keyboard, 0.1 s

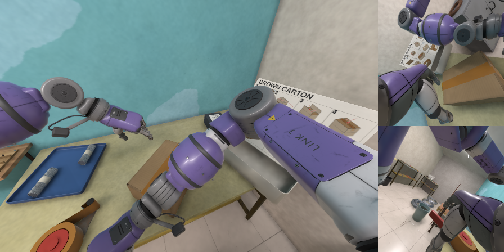R -194 438 23, -39 85 -34, -64 -52 -56, 71, tips 15 -12 123, 15 106 124, 6 43 74, -10 40 66. L -181 303 332, 1 93 36, -100 1 0, 51, tips 15 -2 124, 15 -91 125, 6 -44 74, -10 -40 66. Base. Camera 546, 0 60 80, 100 0 0

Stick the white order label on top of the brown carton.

L> x1 B 5 -11 1.0
